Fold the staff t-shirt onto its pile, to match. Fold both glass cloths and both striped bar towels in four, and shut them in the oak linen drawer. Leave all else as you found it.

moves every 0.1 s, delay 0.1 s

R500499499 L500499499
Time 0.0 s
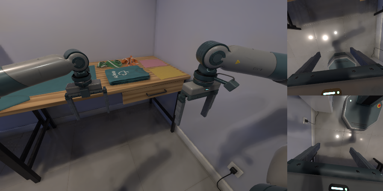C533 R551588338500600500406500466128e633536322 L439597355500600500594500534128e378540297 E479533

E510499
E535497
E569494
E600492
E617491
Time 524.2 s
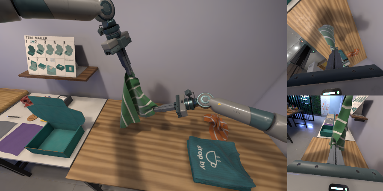C540 R520622365415548520522499598002e638580292 L482572379533594498550484585002e395502324 E508540

R522478490496501484500 L481515492491491489500
R518479491497501484500 L483515491491492490500
R514479490497500483500 L483515490492493491500e473529497
R511478489497499483500 L484515487492493492500e473532497
R510477487496499483500 L484516485493494492500
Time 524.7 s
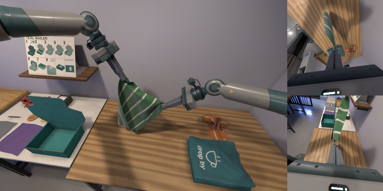C540 R528613361429568517522499597002e640559294 L474579375547588490538490592002e381514322 E508540

R508477485496499483500 L485516483493494492500
R507478483496499482500 L486516481493494492500
R506480482497499482500 L486516479493494493500
R505482481497499483500 L487516477493494493500
R504486480496499483500 L489516475493494493500
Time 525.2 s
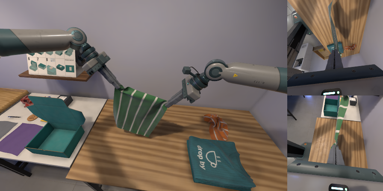C540 R531604354449585512521499598002e636542298 L468587367558580486528496596002e368525316 E508540

R503489479496499483500 L491515475493494493500
R501493477495498484500e476468514 L492514473493495494500
R500496475494498484500e475473515 L493514471494496495500
R498498472493498485500e474477515 L494513468495497496500
R498499468492498486500e474480515 L494512466495497497500e483511481
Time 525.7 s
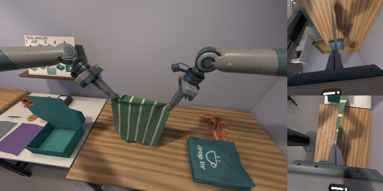C540 R531601344471596503519502598002e626529304 L464594356566573483521503598002e358533308 E508540

R497499464492498486500 L494511463495497497500e483511480
R496498462492497486500 L494511461495497497500e482511478
R496499461492497487500 L494510460495498497500
R496499462492498488500 L495509462496498497500
R497499469494499490500 L496507469497498498500e487517482
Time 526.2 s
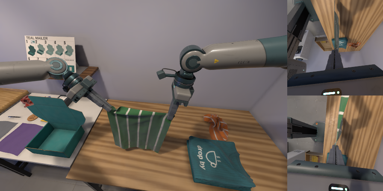C540 R529601329491599491516510598002e615520309 L461599340570569481517509598002e350539298 E508540

R499499477496499493500 L498504478497499499500e491514488
R500499486 L500501487e495510495
L501500494499500500500e499503499
R502499498499500500500 Le500502501
hold
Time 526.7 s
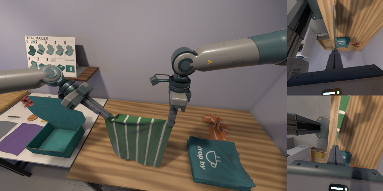C540 R528601323498599487516513598002e611518311 L460601334571567480516512598002e347543294 E508540

R500499499 L501499498
hold
hold
hold
R502499498
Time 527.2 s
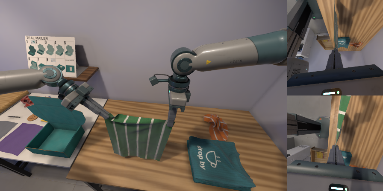C540 R528601323498599487516513598002e611518311 L460601334571567480516512598002e347543294 E508540

R503500498 L504499498
hold
hold
hold
hold
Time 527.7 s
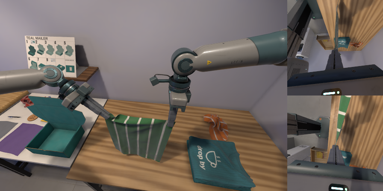C540 R528602323498599487516513598002e611518311 L461601334571567480516512598002e347543294 E508540

hold
hold
hold
hold
hold
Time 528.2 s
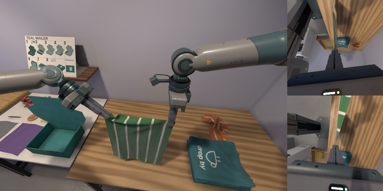C540 R528602323498599487516513598002e611518311 L461601334571567480516512598002e347543294 E508540

hold
hold
hold
hold
hold
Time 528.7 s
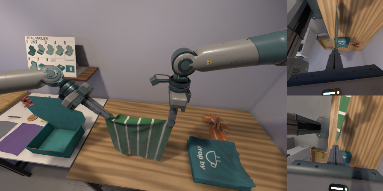C540 R528602323498599487516513598002e611518311 L461601334571567480516512598002e347543294 E508540

hold
hold
hold
hold
hold
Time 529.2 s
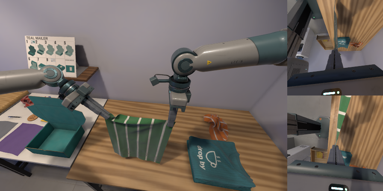C540 R528601323498599487516513598002e611518311 L461601334571567480516512598002e347543294 E508540

hold
hold
hold
hold
hold
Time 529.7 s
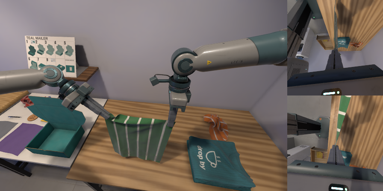C540 R528602323498599487516513598002e611518311 L461601334571567480516512598002e347543294 E508540

hold
hold
hold
R500502495 L500502495
R500506491499500500500 L499505491
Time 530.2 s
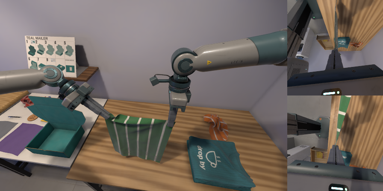C540 R528602323498599487516513598002e611518311 L461601334571567480516512598002e347543294 E508540

R500512486 L498511486499500500500
R500517483498500500500 L498516484498500500500
R500521485498500501500 L498521485497500501500
R500522490497500501500 L499522489
R501523497497500501500 L500523497498500501500
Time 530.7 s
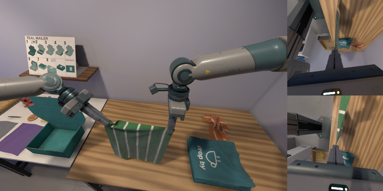C540 R528609317497599484516516597002e611523313 L460609329571567479516514598002e346547292 E508540

R502524505497500501500 L501523505498500501500
R503523513 L502523513497500501500e511500520
R504522518498500500500e498517506 L504522518e513500523
R505520521498500500500e497514506 L504521521e515501523
R505518521 L504519521499499501500
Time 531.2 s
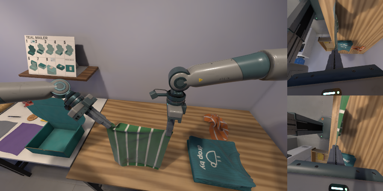C540 R529619323497598480516520597002e610531315 L460619334571567476516518597002e350547299 E508540

R505517521 L504517521
R504516522 L504515522
R505515523 L505515523
R505515523 L504515523
R505515523501500500500 L504516523501500500500e513515518
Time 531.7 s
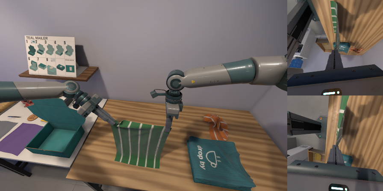C540 R530627334497598479516521597002e609537318 L462627345570567476515519597002e355550308 E508540

R505516523 L504516522
R504517522502500500500 L504517521502500500500
R504516522503500500500e494510505 L504516521
R505516521503500500500e493507505 L504517521502500500500
R505517521503500500500e493509505 L504517521503499500500
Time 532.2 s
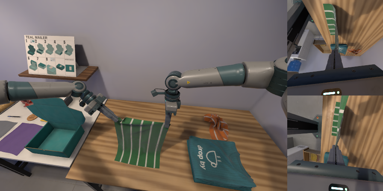C540 R532634344497598482516518597002e607542319 L463634355571567477516517597002e361555314 E508540

R505518521503500500500e493514505 L504518521
R504518521504500500500 L504518521503499500500
R504518521 L504518521
R504518520503500499500 L504518520502500500500
R504518520503500499500 L504518520503500500500
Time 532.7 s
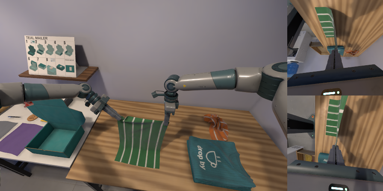C540 R534643354498599486516515598002e604548321 L465643365571567479516514598002e367560320 E508540

R504518520504500499500 L504519520
R504518520 L504519520503500500500
R505519520503500500500 L504519520
R505520520503500500500 L504519519503499500500
R505520520504500500500 L503520519e515524508
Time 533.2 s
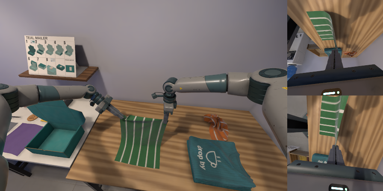C540 R535652363498599490516511598002e601554323 L467652374571567481516510598002e373567325 E508540

R504519519 L503520519503499500500
R504519519503500500500 L503520519
R504519519503500499500 L503520519503500500500
R504520519504500499500 L503520518
R504520518 L504520517503500500500e520525508
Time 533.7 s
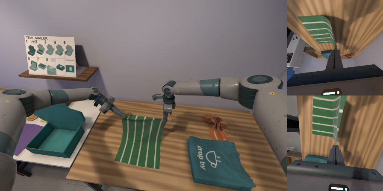C540 R537661372499600493516507598002e597560324 L468661383572568483516507598002e380576328 E508540

R504518516503500500500 L504518515
R503514512503500500500 L502514512502499500500
R502509508 L502509509
R501505503 L501505504
L501501500501500500500
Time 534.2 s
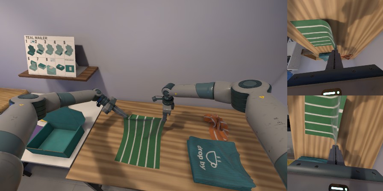C540 R538667378499600497516503599002e594565325 L469668388572568485516505599002e385583330 E508540

hold
hold
R501499499 L501499499
hold
E500504
E500520
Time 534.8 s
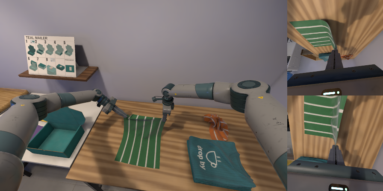C540 R538667378500600497516503599002e594565325 L469668389572568485516505599002e386583330 E508540

E500540
E500550
E500541
hold
hold
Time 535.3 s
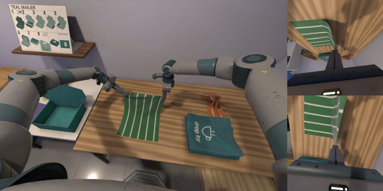C551 R538664380500600497516503599002e594561327 L469664391572568485516505599002e386579332 E508551

hold
hold
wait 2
R500501496501500500500 L499500496501500500500
R499503493503500500500 L498502494502500500500
R497506488504500499500 L495506490503500500500
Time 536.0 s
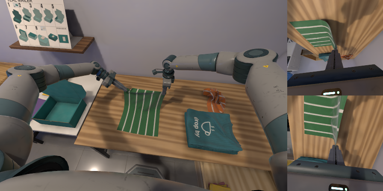C552 R537664380500600498516502599002e594561327 L468664390572568486516504599002e385579332 E508552

R495509484505500499500 L494509487504500500500
R494511481506500499500e501500500 L492511483505500499500
R493513480507500500500e501500500 L492512482506500499500
R493514479507500499500e503502498 L492513482506500499500
R494514478507500499500e501505499 L493513481506500499500
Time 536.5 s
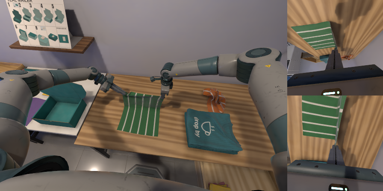C552 R534670373501600507516493598002e596560327 L465670384573568491516496599002e378581326 E508552

R494515478507500499500e501506499 L493514481506500499500
R495515478508500499500 L493514480507500500500
R495514478508500499500 L493514480507500500500
R495514478508500499500 L494513480507500500500
R496515479507501499500 L495514480506500500500
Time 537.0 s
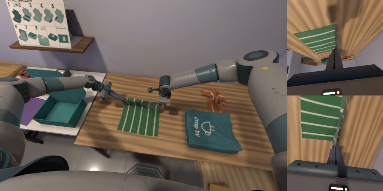C552 R531676364503598519516481597002e596563326 L462676376574567498516486598002e370584319 E508552

R496515479507501499500 L496514480507500500500
R496515479508501499500 L495515480507500500500
R496515478508500499500 L495515480507501500500
R496515479508500499500 L495514479507501500500
R496516478508500499500 L496514480507500500500
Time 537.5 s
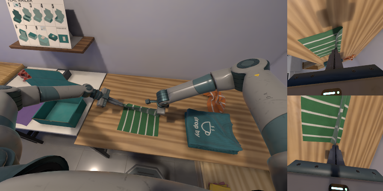C552 R529683355505595530516470594002e596571326 L459683368574567504517476596002e365587312 E508552

R497516478508501499500 L496515479507500500500
R497515479508501499500e493523496 L496515480507500500500
R497515479508500499500e491523496 L496515480508500501500
R497515479508500499500 L497514480507500501500
R497515478508500499500 L497514479507500501500
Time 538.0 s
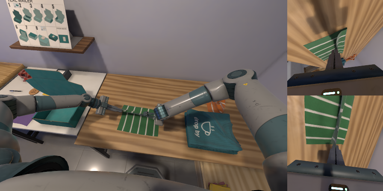C552 R527691346507591541516459590002e593582324 L457691359574566511517466593002e361591305 E508552

R497515478507501499500 L497513480506500500500
R498515478507500499500 L497513479505500500500
R498515478506500499500 L497513479505500500500
R498515479506500499500 L497513480505499501500
R498515478506500499500 L497513480505499501500
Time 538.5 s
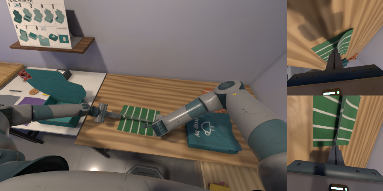C552 R526698337508587549516450585002e590594320 L456697351574565516517459589002e359596297 E508552

R498515478506500499500e488523492 L497513480505499501500
R498515478506500499500e482518496 L497513479505500500500
R498514480506500499500e470506505 L497512480505499500500
R498513481505500499500e461498510 L497510482504499500500
R499510485504500499500e464495510 L498508486503499501500
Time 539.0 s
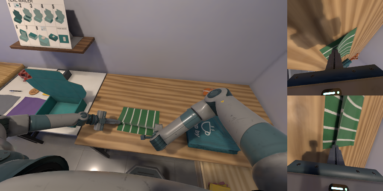C552 R524705328509582557515442580002e580600320 L454703343574564522516453587002e357601289 E508552

R500507490e473496507 L499505490503500501500
R501503494e485497504 L500503494
hold
hold
hold
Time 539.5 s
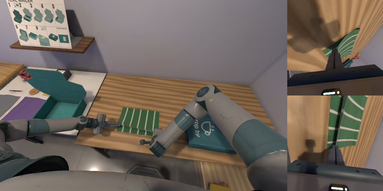C552 R524706326510581558515441579002e573599322 L454704340573564523516451585002e356602287 E508552

hold
R501500498500500500510 L500499498499500500510
R500501496499500500516 L500500496498500500516
R500501493497500501500 L500500493496500501500
R499501490495500501504e510502497 L500501490495500501504
R499501488494500501500e514504496 L499501488494500501500
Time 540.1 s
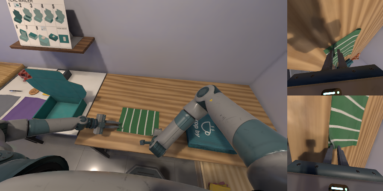C552 R524707324509582556515443581022e574599322 L454705339573565521516454587022e356601288 E508552

R499501485493500501500e516505495 L499501485493500501500
R498500484492500502500e515503496 L499499484492500501500
R498498483492500502500e515502496 L499497483492500501500e500486515
R498496484491500502500e515501496 L499495484492500502500e500484516
R499494486492500501504e515499497 L498493486492500502504e500483516
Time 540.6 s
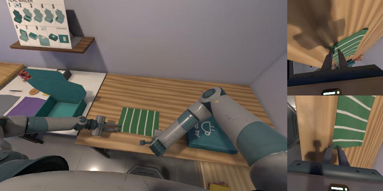C552 R522707318507588547516453587022e581601319 L453705333572568514517464592022e356596293 E508552

R500491492493501501500 L499490491494501503500
R501488497495502502508 L499488497496501504504
R503485501495503502500 L499485502497502506500
R504482503494504502500 L498483504497503507500e509466536
R504480504493504502504 L497481505496503508504e513461540
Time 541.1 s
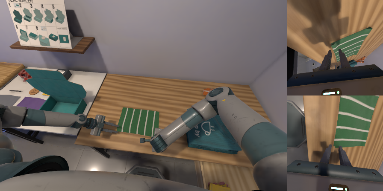C552 R523703316506593537519462591030e586597320 L452701331568573508520472594030e357585304 E508552

R504479504493505503500 L496480505496503509500e517459541
R504477504493505503500 L496479505496503510500e521454543
R504477503493505503504 L496478505496504510504
R505475504492505503500 L496476506496504511500e520460531
R504475504492505503500 L496476506496504511500e513466520
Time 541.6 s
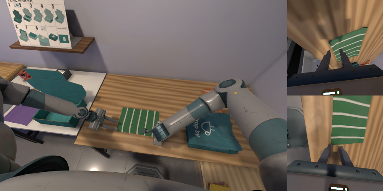C552 R524693318505596526527473592038e593587322 L450692333558582500527480594038e365565320 E508552

R504479504493504502500 L496480505497503510500e508478511
R502484502495503502500 L497485502497502507500
L499491500
R501496499499501501503 L501496499499501502503
R501499499
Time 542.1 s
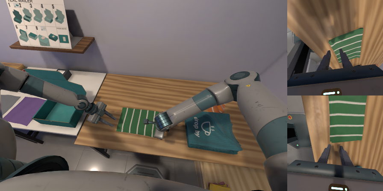C552 R525686319503598518533482593038e597580323 L448685336548587495532487594038e367558323 E508552

R501499499500500500500 L502499498
hold
hold
hold
R500499499500498499500 L502498501501501500500e500505499
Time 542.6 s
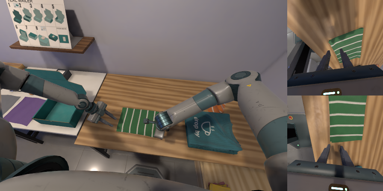C552 R525686319503598518533482593041e597580323 L448685336548588495533488594041e367558323 E508552

R499499499501496498505 L503497504501503501505e500506499
R496500499502492497500 L505496508501506503500e502507501
R494500499503489496510 L506496512500508504504e505508504
R492500498504486495500 L508495515500510505500e509510507
R492500498504484494505 L509495518501511505505e511509509
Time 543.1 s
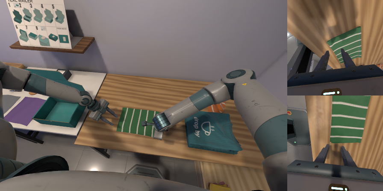C552 R523686319505598521520478595051e591579325 L450684340543590491542489590050e368560324 E508552

R490499498504483494500 L511495517501512506500e513508511
R491500499504483494505 L511496517501511506505e515510512
R490500499504484494500 L511496516501511506500e516511512
R490500499504484494505e479502504 L511497515501511506505e518511513
R489500499504484494500 L512498515501512506500e522508516
